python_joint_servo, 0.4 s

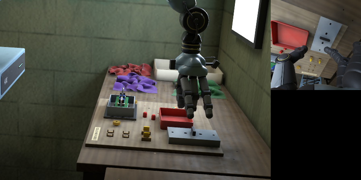R joints -22 38 -15 105 14 38 78, 707 122 917, 1 -1 -100, 20 -98 1, 54, tips 0 -39 175, 30 119 162, 0 38 178, -30 119 161. Torso joints 517. Camera 444 -1261 1326, 7 96 -26, 100 -5 7
arm.servo_j([-0.388, 0.665, -0.260, 1.825, 0.244, 0.672, 1.364])
arm.gripper.move(0.054)
arm.move_thumb(0.000, -0.039, 0.175)
arm.move_index(0.030, 0.119, 0.162)
arm.move_middle(0.000, 0.038, 0.178)
arm.move_ring(-0.030, 0.119, 0.161)
torso.move(0.517)

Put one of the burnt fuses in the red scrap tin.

arm.servo_j([-0.495, 0.573, -0.180, 1.930, 0.127, 0.637, 1.199])
arm.move_index(0.030, 0.124, 0.157)
arm.move_ring(-0.030, 0.124, 0.158)
